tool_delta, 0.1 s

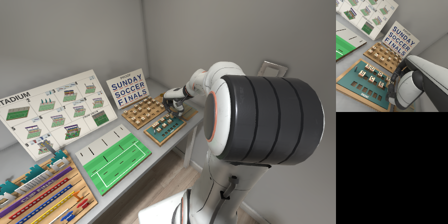R 24 570 569, 0 100 0, -69 0 72, 2, tips 25 50 155, 26 83 157, 9 64 89, -15 61 79, -31 60 72. Camera 637, 0 70 72, 100 0 0

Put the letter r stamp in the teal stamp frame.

R502498504500500500498t501507497i501494497m500500500r500501500l501500500
